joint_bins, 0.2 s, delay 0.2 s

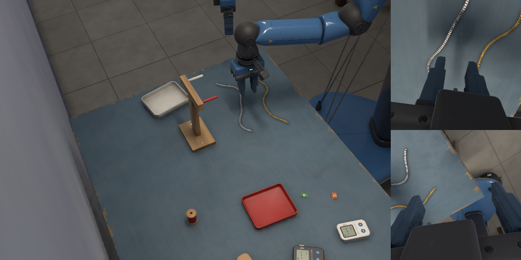R joints -29 35 68 0 -103 29, 569 50 981, 0 0 -100, 0 -100 0, 94. L joints 9 14 84 0 -99 -80, 518 288 891, -1 0 -100, -95 -32 1, 30. Torso joints 782. Camera 590 1362 1988, 7 -64 -77, -100 0 -8

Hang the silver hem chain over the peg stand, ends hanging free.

128 128 128 128 128 128 255 125 130 115 128 140 107 80 128
